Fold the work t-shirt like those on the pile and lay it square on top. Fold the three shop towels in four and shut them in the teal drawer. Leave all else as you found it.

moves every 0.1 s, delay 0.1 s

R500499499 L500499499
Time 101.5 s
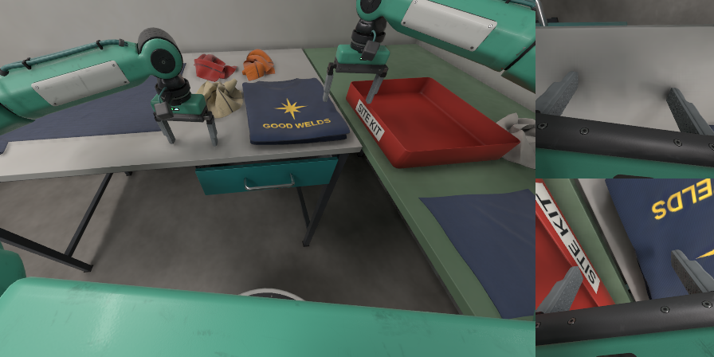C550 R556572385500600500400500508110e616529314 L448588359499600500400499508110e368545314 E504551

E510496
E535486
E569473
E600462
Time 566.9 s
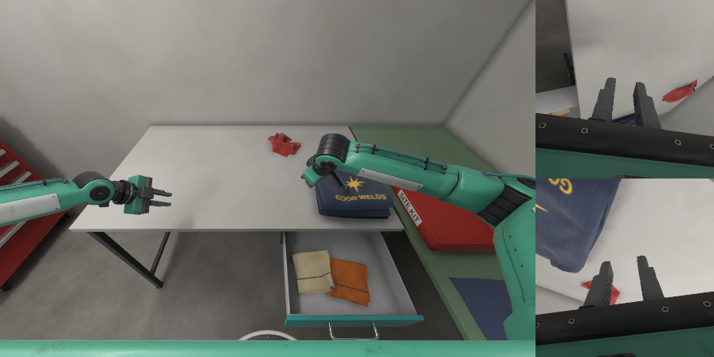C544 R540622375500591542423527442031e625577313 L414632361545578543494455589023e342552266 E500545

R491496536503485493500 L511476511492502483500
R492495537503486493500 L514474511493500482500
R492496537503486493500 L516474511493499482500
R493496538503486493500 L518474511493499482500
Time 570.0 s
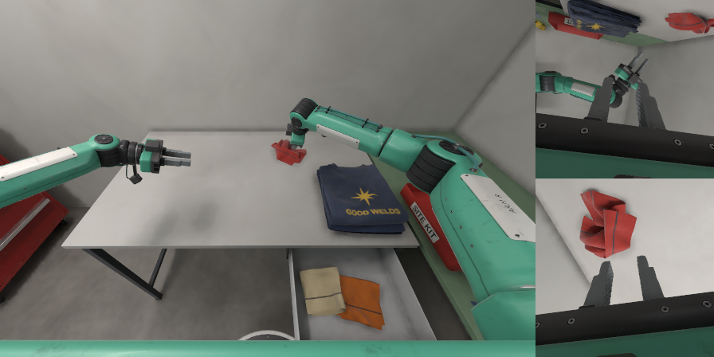C544 R529620426500587550483549414031e594569329 L437600377591534524475500597029e349564278 E500545

B551518500
B549517499
B546516500
B540514500
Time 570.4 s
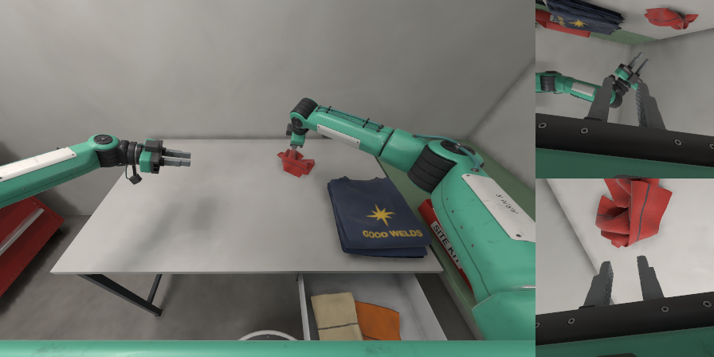C544 R529619425500587550483549414031e595569328 L437600376591534523475500597029e349564277 E500545

B532511500
B523508500
B514504500
hold
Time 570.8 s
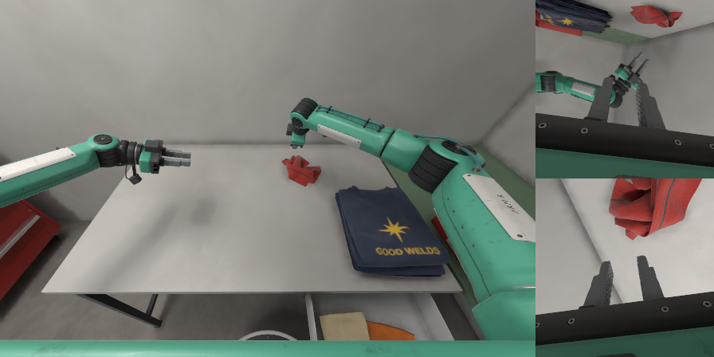C544 R529620425500587550483549414031e595568329 L437600375591534523475500597029e349564278 E500545

hold
hold
hold
hold
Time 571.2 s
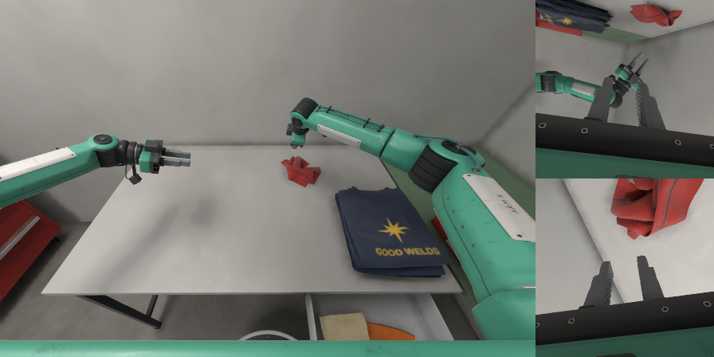C544 R529619426500587550483549415031e594569331 L437600376591534524475500597029e348564280 E500545

hold
hold
hold
R516506492495502501500
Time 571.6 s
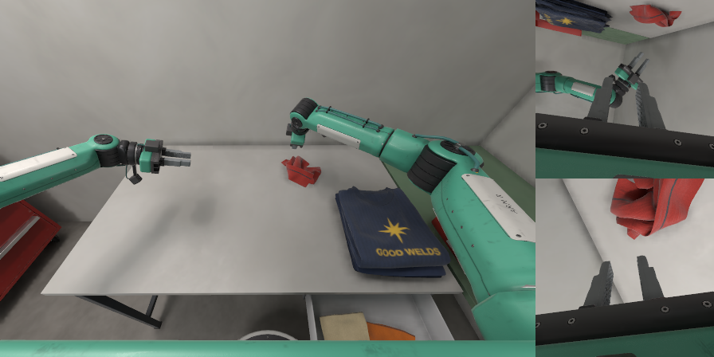C544 R529619426500587550483549414031e594569331 L437600376591534523475500597029e348564280 E500545

R530516487490504502504
R536524485487506502500
R535527485485506502503
R532530486485506503500
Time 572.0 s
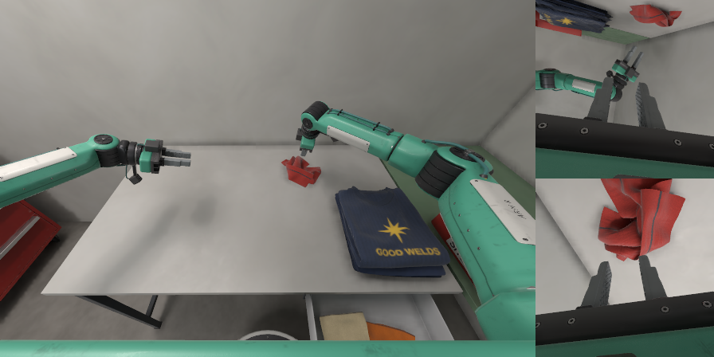C544 R541627421501593536477535409038e599571329 L437600376591534524475500597029e348564280 E500545

R528533487486506502500
R523536488487505501500
R517533491489505501500e489512502 L501499499
R510520495493503501500
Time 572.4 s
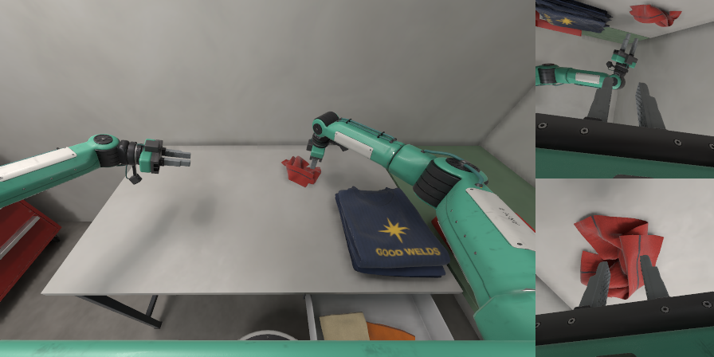C544 R552642416500599516468515406038e600577327 L437600376591534524475500597029e348564280 E500545

R504506498498501500503
hold
hold
hold
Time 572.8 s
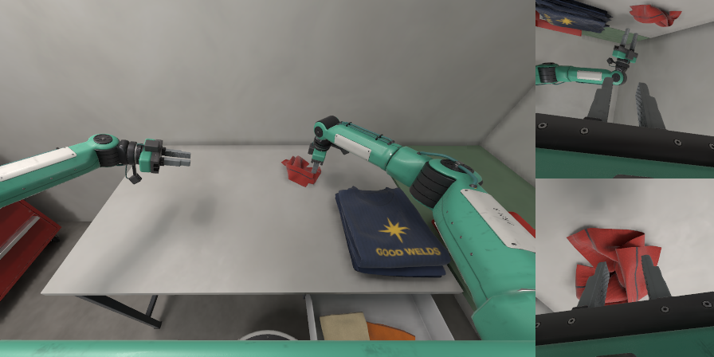C544 R553645415500599512467512406041e599579327 L437600376591534524475500597029e348564280 E500545

hold
hold
hold
R500499499
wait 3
R498508502500500500496
R495517506500500500493
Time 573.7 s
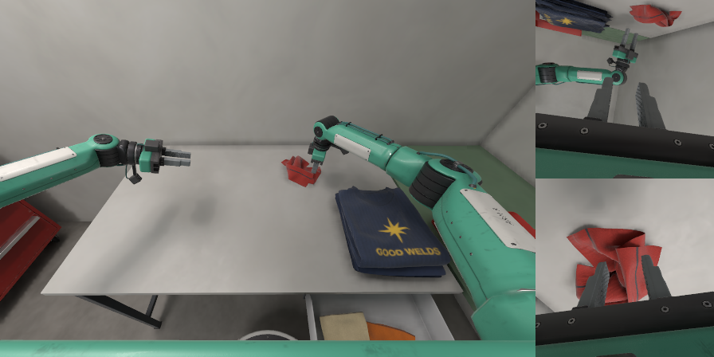C544 R553645415500599513467512407041e598579327 L437600376591534524475500597029e348564280 E500545

R495522506
R497521505
R499522503
R500521502
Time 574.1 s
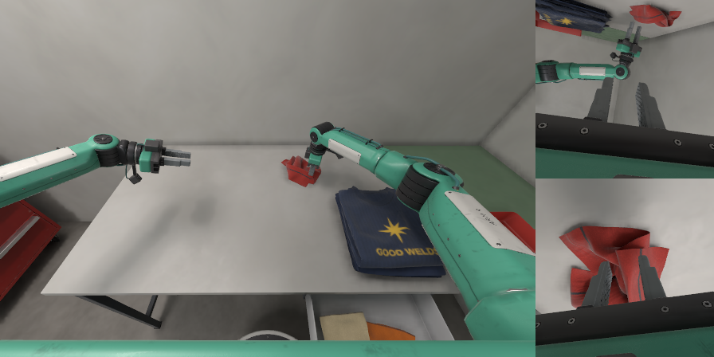C544 R551654418500599512467512406034e592583329 L437600376591534524475500597029e348564280 E500545

R501513501
hold
R501499499500500500497
hold
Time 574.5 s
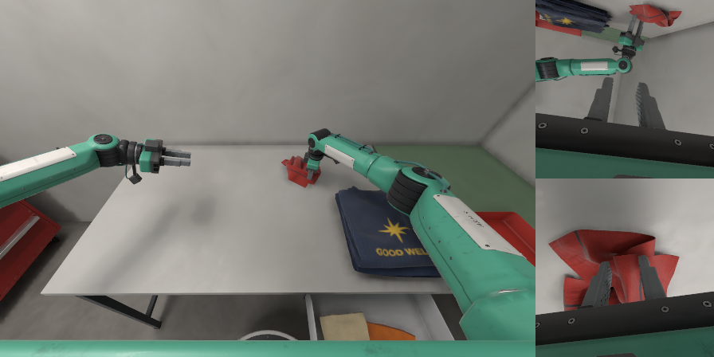C544 R551660419500599512467512406034e588586329 L437600376591534524475500597029e348564280 E500545

hold
hold
R501499498
hold
hold
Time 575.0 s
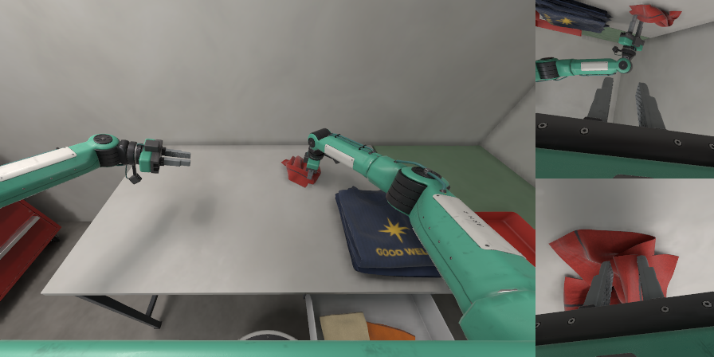C544 R551660419500599512467511406031e588586329 L437600376591534524475500597029e348564280 E500545

hold
R500500498501500501493
R500500497501500501490
R500500497500500500490
R500500497500500500490
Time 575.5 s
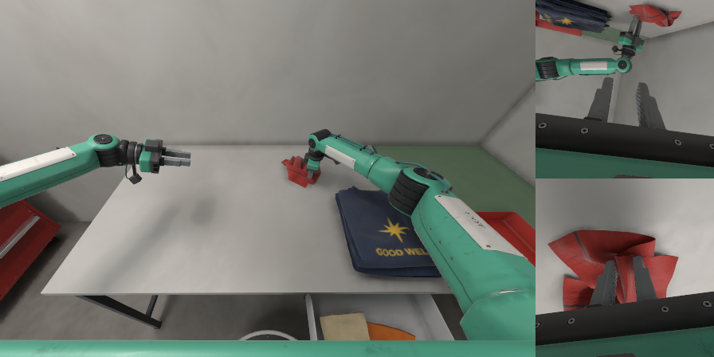C544 R551661419500599513467512407021e589586328 L437600376591534524475500597029e348564280 E500545

R499500497
R500500496500500500496
R500499496
hold
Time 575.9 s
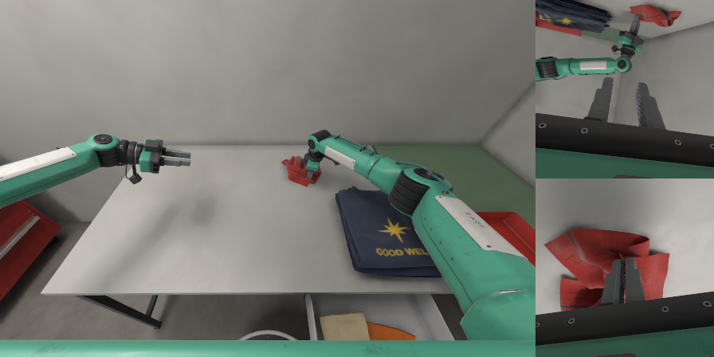C544 R550661418500599513467512407004e590586328 L437600376591534524475500597029e348564280 E500545

R501499498
R501499498500500500495
hold
hold
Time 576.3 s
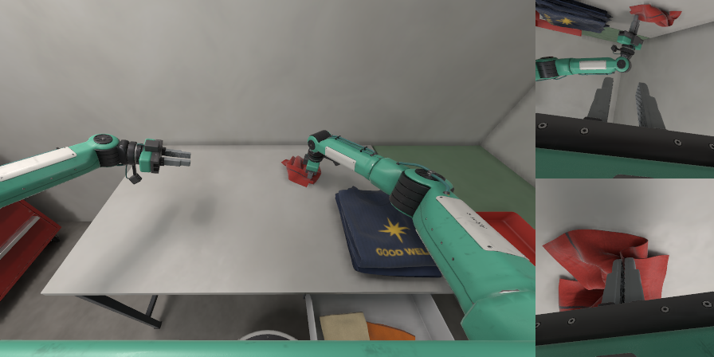C544 R550661417500599512467512406002e590586328 L437600376591534524475500597029e348564280 E500545

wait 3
R500490499501500500500
R498479500e501488503
R496468500501499501500
R494462500
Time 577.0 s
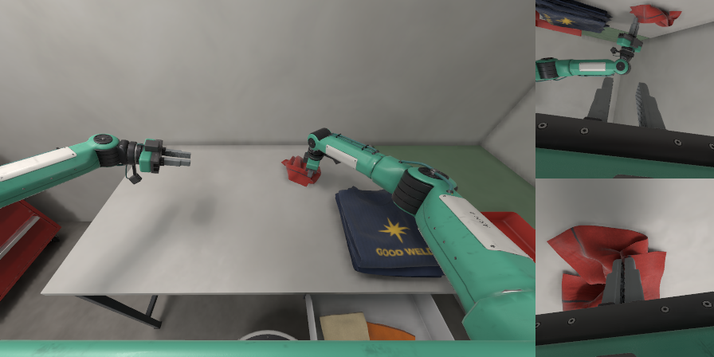C544 R550657418500599513467513407002e591584328 L437600376591534524475500597029e348564280 E500545

R491456500501499500500
R488450501501498500500
R484450499502498500500
R481452497502498500500e494478506
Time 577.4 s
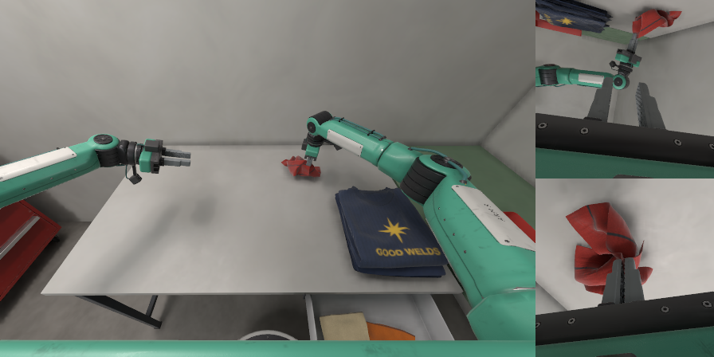C544 R546639418499599515469514406002e593576330 L437600376591534524475500597029e348564280 E500545

R477454494502498499500e492476506
R474455493502498499500
R473457491502498500500
R472457490502497500500
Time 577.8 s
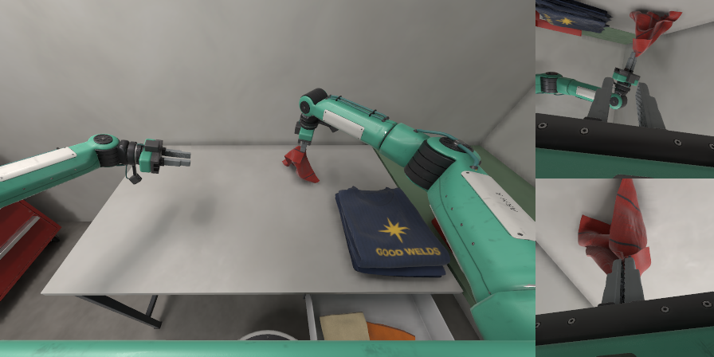C544 R536619417500598518471517406002e592566332 L437600376591534524475500597029e348564280 E500545

R472457489502497500500
R472458488502498500500
R471457487502498500500e483478504 Le502502503
R473458486501498499500e483476503
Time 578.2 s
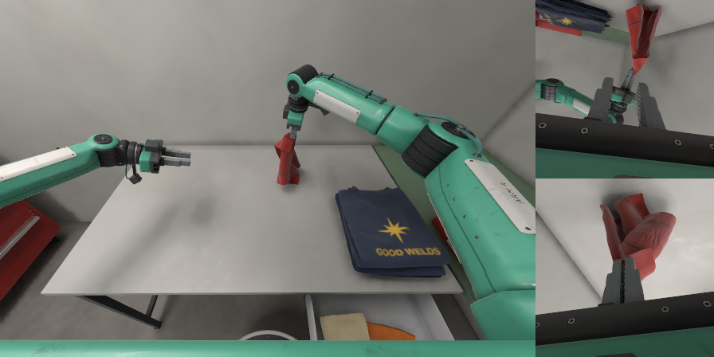C544 R523601413499598521475520405002e587558334 L437600376591534524475500597029e348564280 E500545

R473459484501498499500
R473460483501498500500
R472460481501498500500
R473461480501498500500
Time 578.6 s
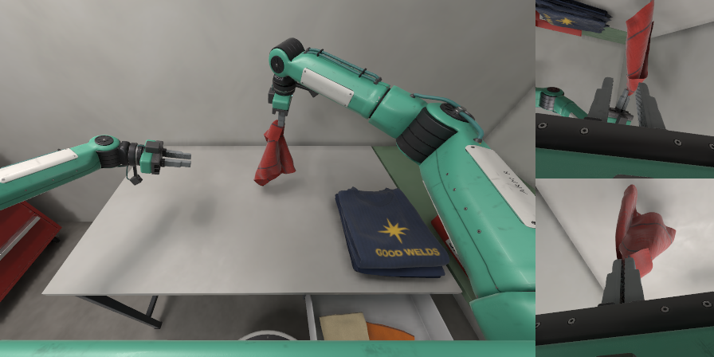C544 R511584407500597522478522405002e581550335 L437601376591534524475500597029e349565280 E500545

R472462478
R472462477501498500500
R472463476501498499500e477477498
R473465476500498499500e477476496
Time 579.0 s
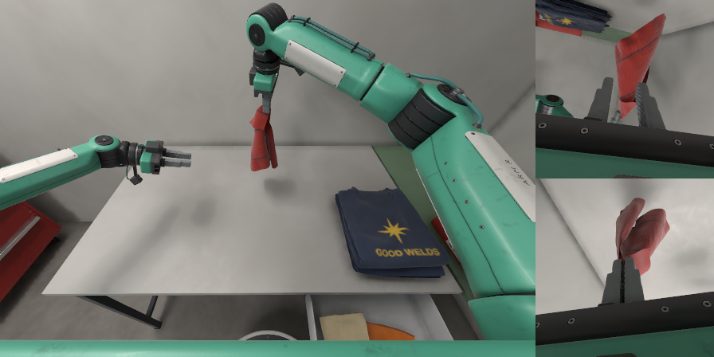C544 R498568398499597524480523405002e573541335 L437601376591534523475500597029e349565280 E500545

R475467477500498500500
R477471478501498500500
R482478482
R487483486
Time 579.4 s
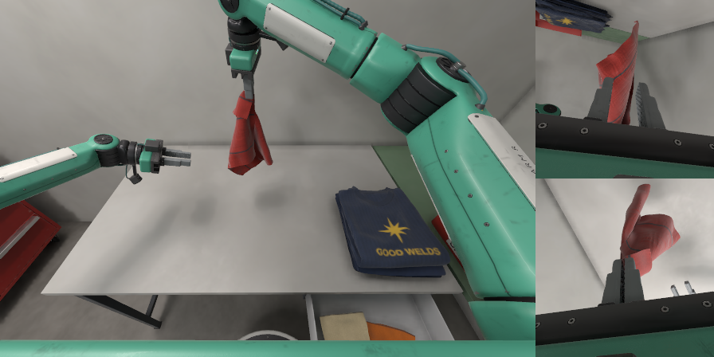C544 R487554389500597524483524404002e565531333 L437600376591534524475500597029e349565280 E500545

R495491492
hold
hold
R501499499
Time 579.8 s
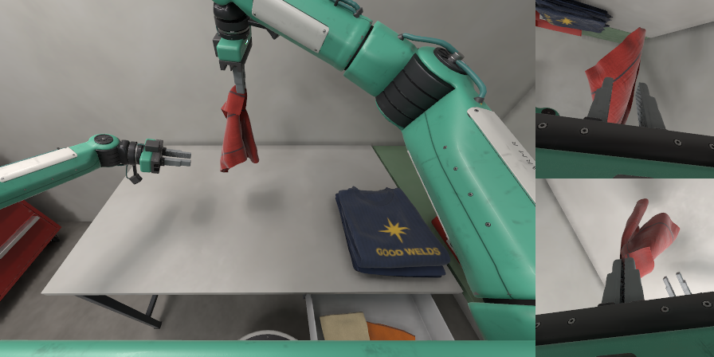C544 R483549385500597525483524404002e562529333 L437600376591534524475500597029e349565280 E500545

hold
hold
hold
hold
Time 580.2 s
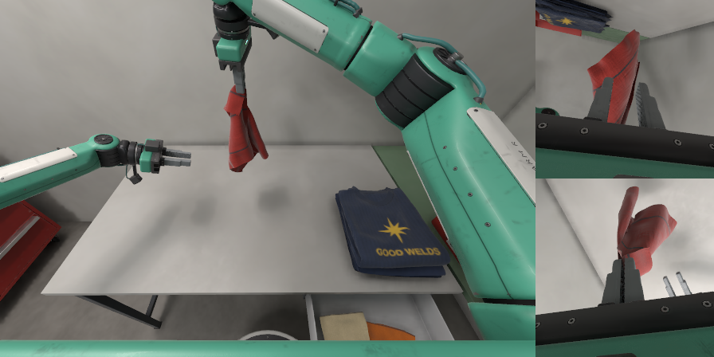C544 R483549385499597524483524404002e561529333 L437600376591534524475500597029e349565280 E500545

hold
B499500500
B493498500
B482494500
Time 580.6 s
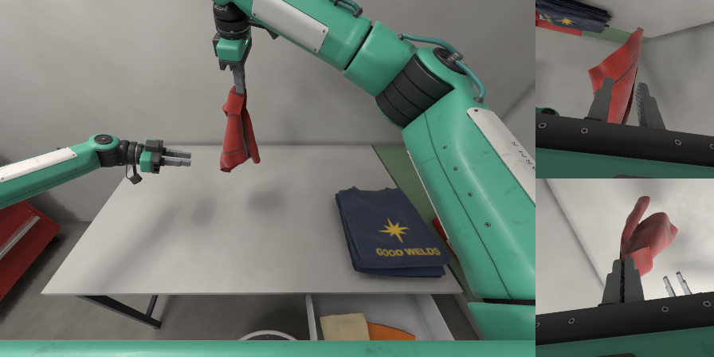C544 R483549385499597524483524404002e561529333 L437600376591534524475500597029e349565280 E500545

B469489500
B458485500
B449482500
B443481500
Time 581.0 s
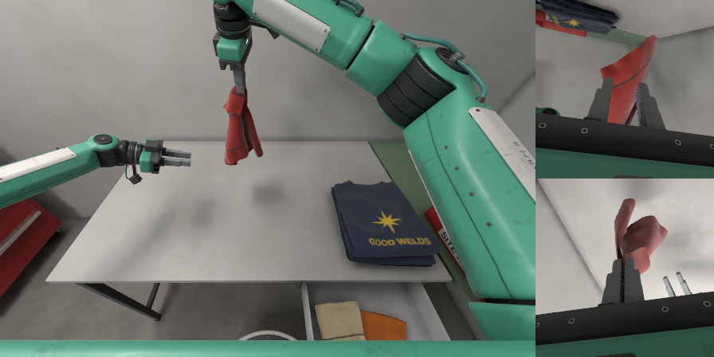C544 R484549384500597524483524404002e563528331 L437600375591534523475500597029e349564278 E500545

B441480500
B442481500
B446482500
B452484500
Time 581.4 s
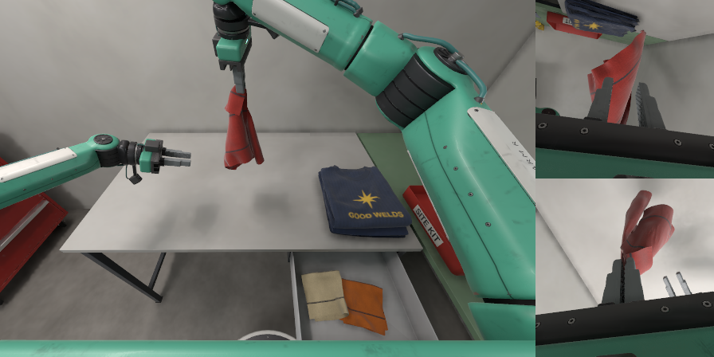C544 R483549385499597525483524404002e561529333 L437600376591534524475500597029e348565280 E500545

B462487500
B473491500
B487495500
hold
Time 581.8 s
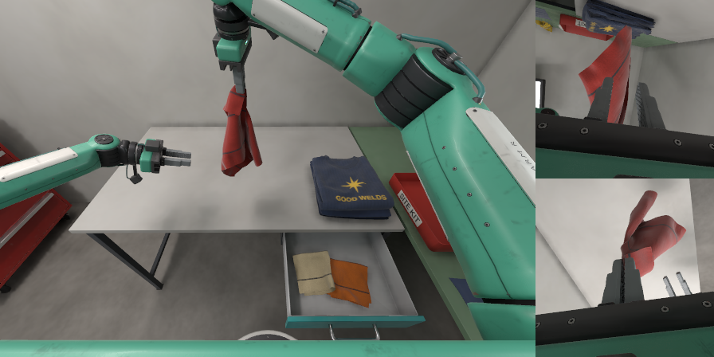C544 R483549386499597525483524405002e560529335 L437600377591534524475499597029e348565282 E500545

hold
hold
hold
hold
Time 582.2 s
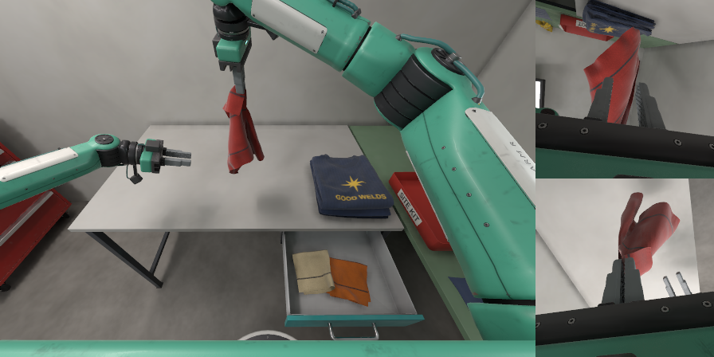C544 R483550386500597524483524404002e561529332 L437601376591534523475500597029e349565279 E500545

hold
hold
hold
hold
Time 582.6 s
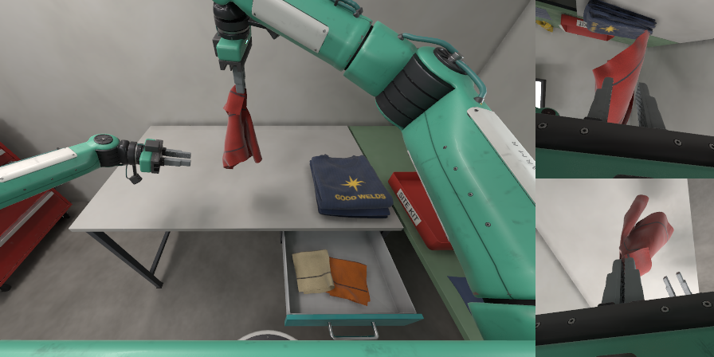C544 R483549385499597525483524404002e561529333 L437600376591534524475500597029e349565280 E500545

hold
hold
hold
hold
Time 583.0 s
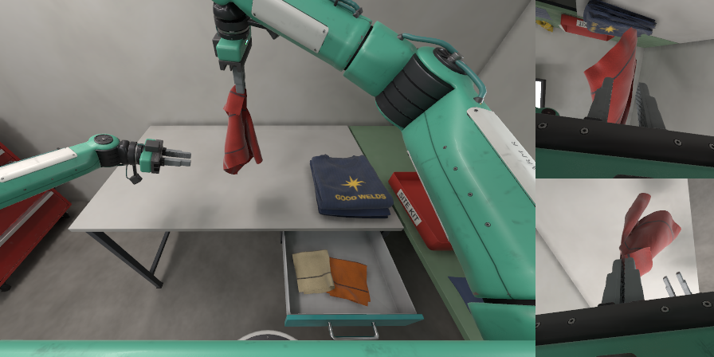C544 R483549385499597524483524404002e561529333 L437600376591534524475500597029e349565280 E500545

hold
hold
hold
hold
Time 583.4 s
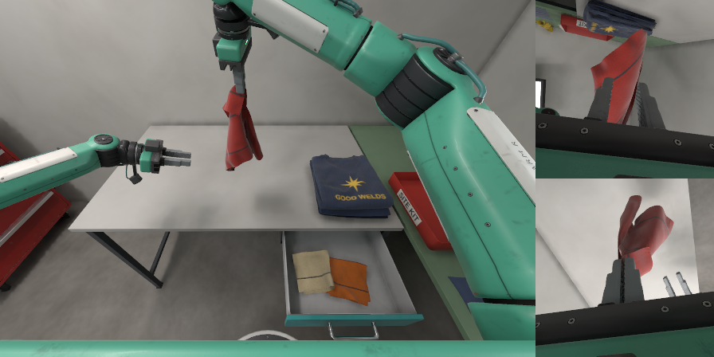C544 R483549385499597524483524404002e561529333 L437600376591534524475500597029e349565280 E500545

hold
hold
hold
hold
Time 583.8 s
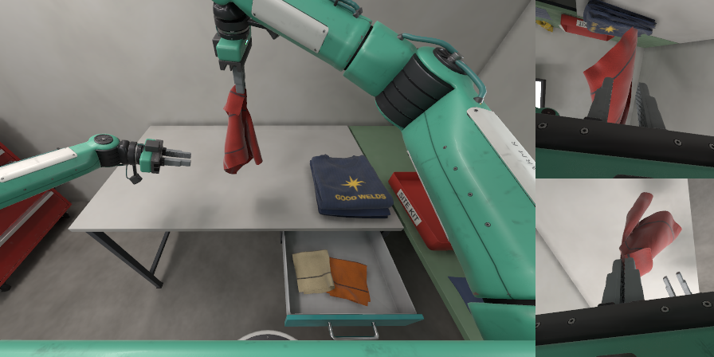C544 R483549385499597524483524404002e561529333 L437600376591534524475500597029e349565280 E500545

hold
hold
hold
hold
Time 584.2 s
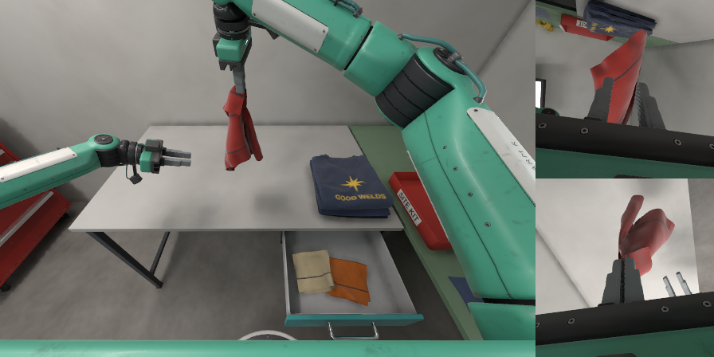C544 R483549385499597524483524404002e561529333 L437600376591534524475500597029e349565280 E500545

hold
hold
hold
hold
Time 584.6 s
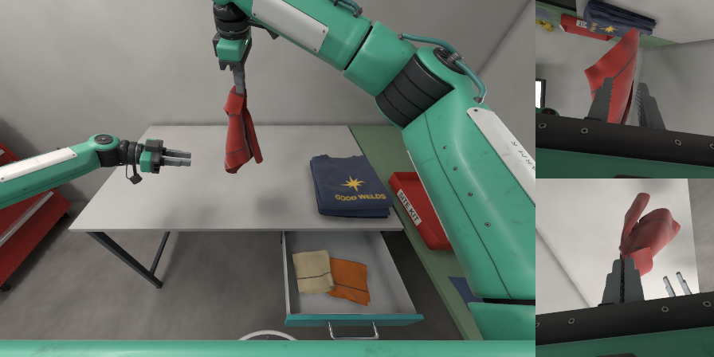C544 R483549385499597524483524404002e561529333 L437600376591534524475500597029e349565280 E500545

hold
hold
hold
hold
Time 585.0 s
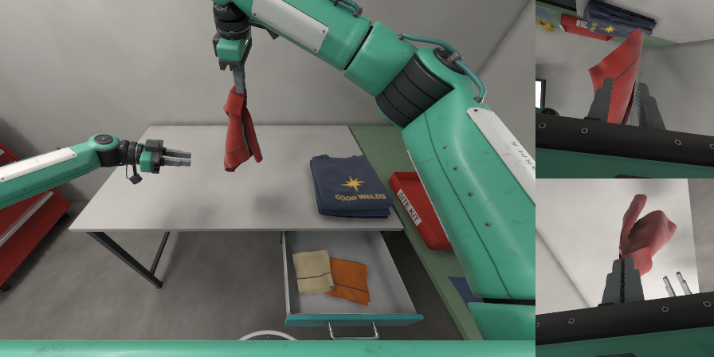C544 R483549385499597524483524404002e561529333 L437600376591534524475500597029e349565280 E500545

hold
hold
hold
hold
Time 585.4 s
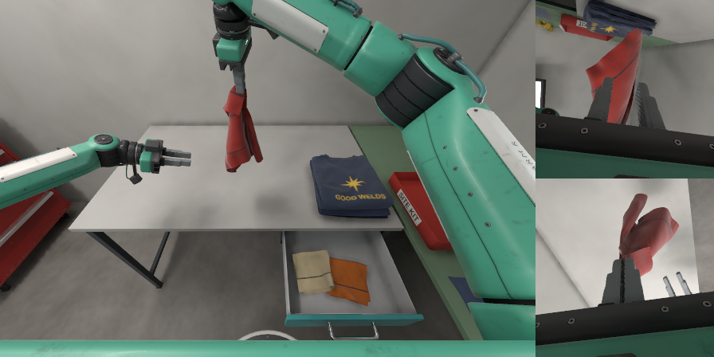C544 R483549385499597524483524404002e561529333 L437600376591534524475500597029e349565280 E500545

hold
hold
hold
hold
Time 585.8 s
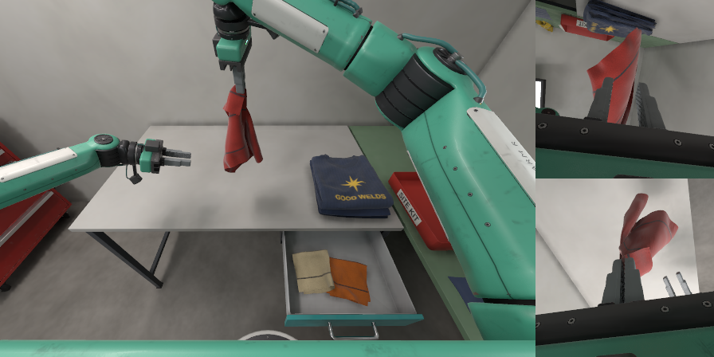C544 R483549385499597524483524404002e561529333 L437600376591534524475500597029e349565280 E500545

hold
hold
hold
hold
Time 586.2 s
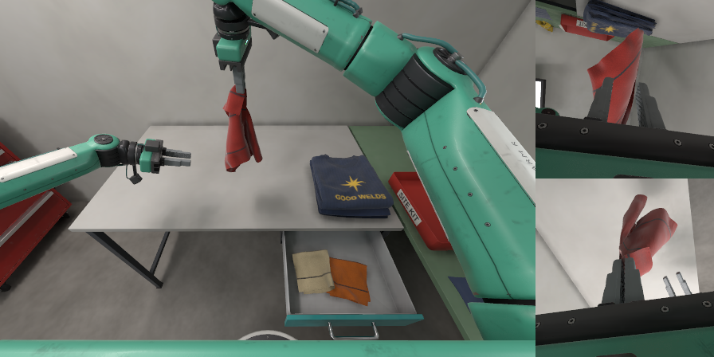C544 R483549385499597524483524404002e561529333 L437600376591534524475500597029e349565280 E500545

hold
hold
hold
hold
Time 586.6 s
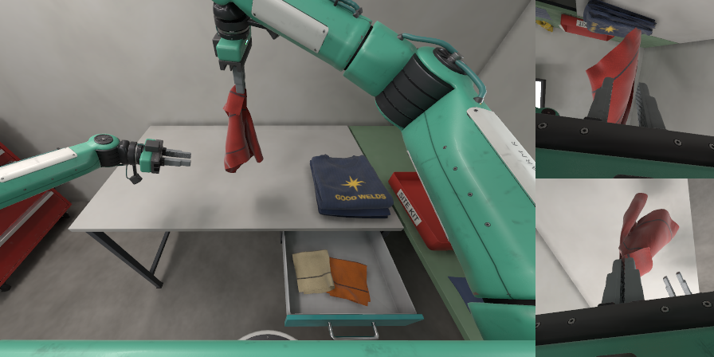C544 R483549385499597524483524404002e561529333 L437600376591534524475500597029e349565280 E500545

hold
hold
hold
hold
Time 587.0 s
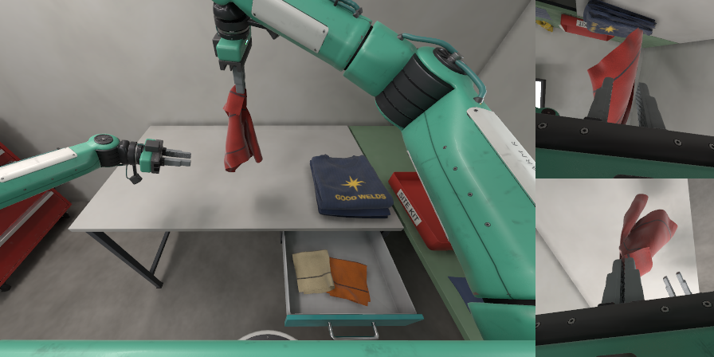C544 R483549385499597524483524404002e561529333 L437600376591534524475500597029e349565280 E500545

R501499499500497499500 L501500499
R501499499500493498500 L501501499
R501498498500490498500 L501502498e502509502
R501498498501487497500 L501502498e502510502
R501498499501485496500 L501503498e502508502
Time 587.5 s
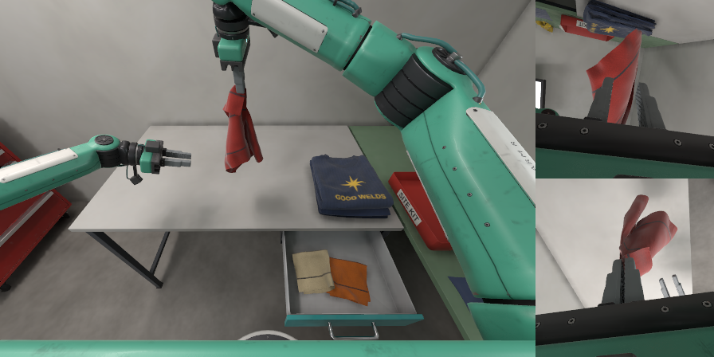C544 R483549385499597524492524403002e561529333 L437601376591534523475500597029e349566280 E500545

R501498499500484496500 L501503499e502507502
R501498499500484496500 L501504499e502508502
R501498498500483496500 L501505498e502508502
R501498498500483496500 L501503498e502508502
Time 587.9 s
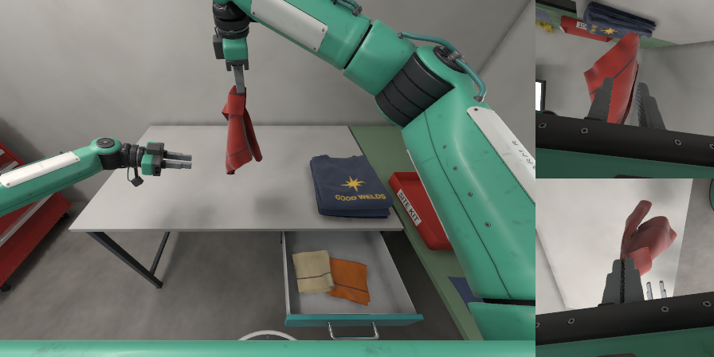C544 R483549386500597524516524404002e561528333 L437603376591534523475500597029e349569279 E500545

R501497498500483496500 L501503498e502509501
R501498499500483496500 L501503499
R501498499500483496500 L501504499500501500500
R501499499500484496500 L501504498e503508503
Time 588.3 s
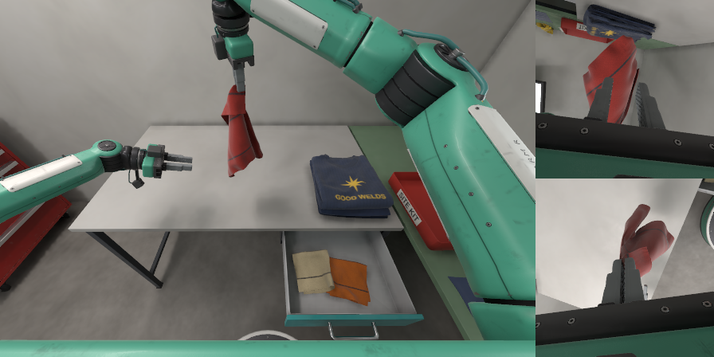C544 R483548386499597524541522412002e561528332 L437605376591534523475500597029e349572279 E500545

R501498499501484496500 L501504498e502509501
R501498498501483496500 L501504498e502508501
R501498498500483496500 L501504499e503509502
R501498499500484496500 L501503499e503508502
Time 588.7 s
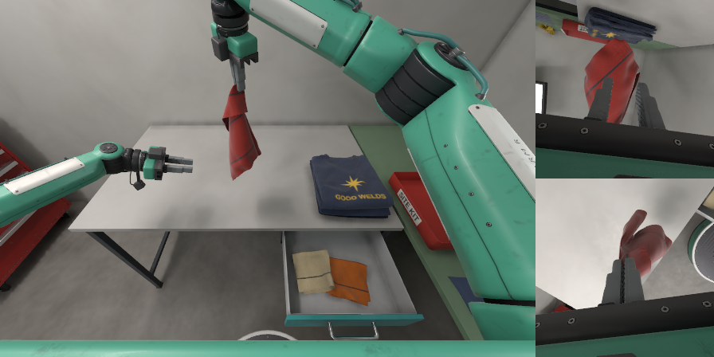C544 R482548386499597525563519425002e561527332 L437607376591534523476500597029e350574279 E500545

R501498499500484496500 L501504499e503509502
R501498499500483496500 L501504498e502508501
R501498499500483496500 L501503498e502507501
R501498499500483496500 L501504498
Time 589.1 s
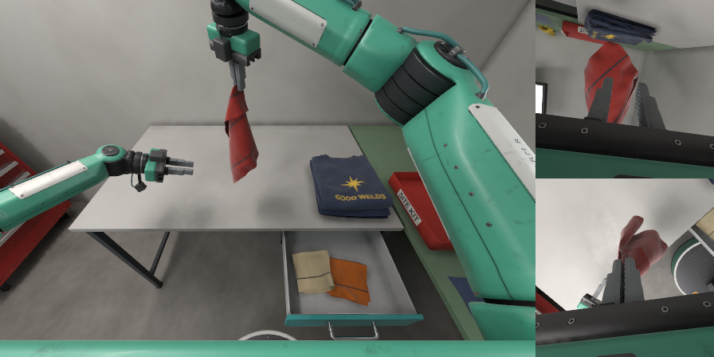C544 R482547386499597524581515443003e560527332 L437609376591534522476500597029e350578278 E500545

R501498498500484496500 L501503499
R501498498501485496500 L501503499
R501498499501486496500 L501503499
R501498499500488497500 L501503498
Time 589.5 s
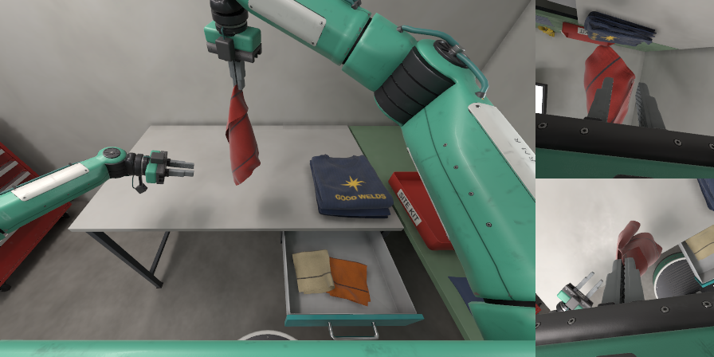C544 R482547386500597524593509463003e560526332 L437611376591534523476500597029e350579278 E500545

R501498499500492498500
R501499498500496499500 L501500499
hold
hold
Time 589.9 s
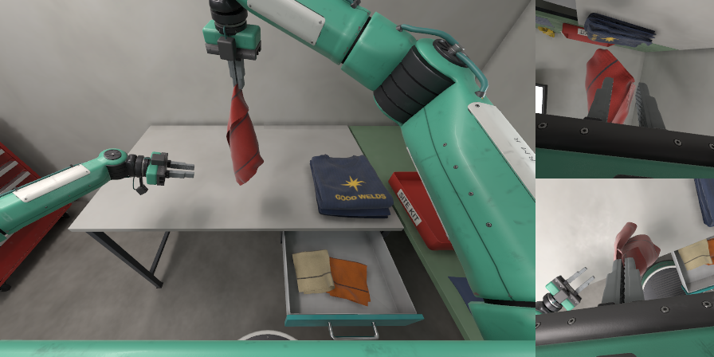C544 R482547386500597524597506475003e559526332 L437612375591534523476500597029e350579278 E500545

hold
hold
hold
R502499498
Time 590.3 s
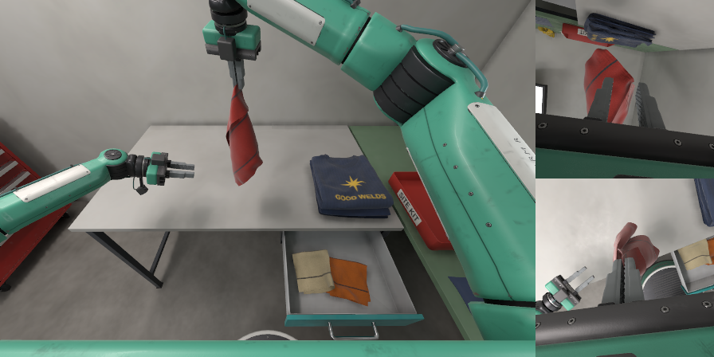C544 R482547386500597524597506475003e559526332 L437612375591534523476500597029e350579278 E500545

hold
hold
hold
hold
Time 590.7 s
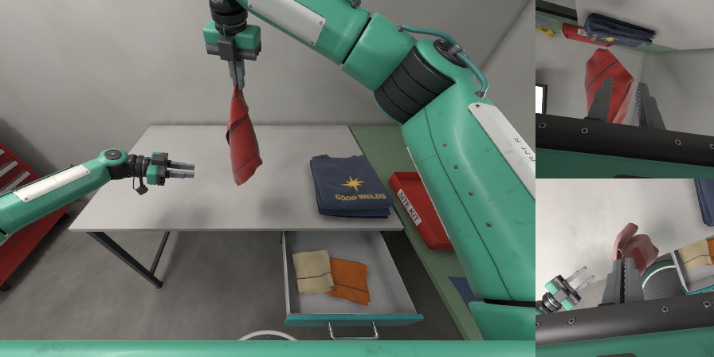C544 R482547386500597524597506475003e560526332 L437612375591534523476500597029e350579278 E500545

hold
hold
hold
hold
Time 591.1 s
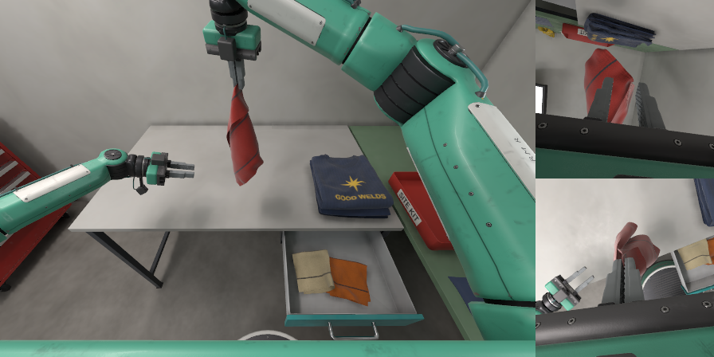C544 R482547386500597524597506475003e560526332 L437612375591534523476500597029e350579278 E500545

hold
hold
hold
hold
